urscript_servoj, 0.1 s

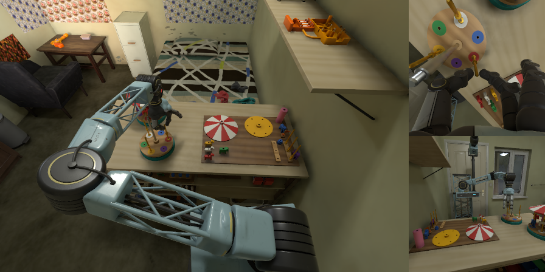R joints -79 73 -81 98 73 74 24, 664 364 179, 8 -5 -100, 77 -64 9, 11, tips 0 -19 176, 30 101 174, 0 16 178, -30 97 176. Torso joints 536. Camera 15 198 900, 61 -5 -79, -8 -100 0
servoj([-1.3760, 1.2792, -1.4068, 1.7073, 1.2710, 1.2887, 0.4179])
rq_move(236)
set_thumb([0.000, -0.019, 0.176])
set_index([0.030, 0.101, 0.174])
set_middle([0.000, 0.016, 0.178])
set_ring([-0.030, 0.097, 0.176])
set_torso([0.536])

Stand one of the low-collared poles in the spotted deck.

rq_move(223)
set_thumb([0.000, -0.022, 0.176])
set_index([0.030, 0.119, 0.161])
set_middle([0.000, 0.020, 0.178])
set_ring([-0.030, 0.117, 0.163])
